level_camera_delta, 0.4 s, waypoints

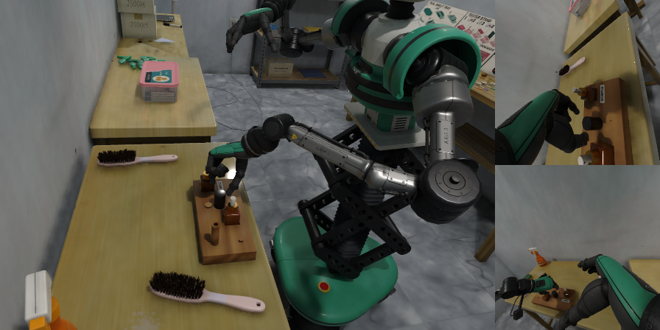R 41 255 941, 10 62 -78, -98 -6 -17, 96, tips 15 -12 123, 21 106 124, 4 106 125, -13 107 122, -28 104 102. L -14 520 662, -22 94 -26, 76 0 -65, 24, tips 15 -19 124, 15 -74 125, 7 -43 74, -10 -40 66, -21 -39 60. Camera 614, 6 56 82, 100 -10 0

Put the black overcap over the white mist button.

R500500500 L500527499499499501499t501499500i500501500m500500500r500500499l500500500
